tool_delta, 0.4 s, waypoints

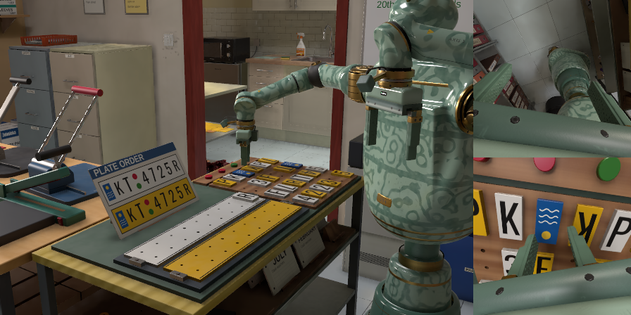R 29 553 1847, 0 100 -2, 21 2 98, 44. L 302 272 1001, 0 100 0, -39 0 92, 110. Base. Camera 629, 0 28 96, 100 1 0

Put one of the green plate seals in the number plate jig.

R521602500499500417500 L500500500 B500500500
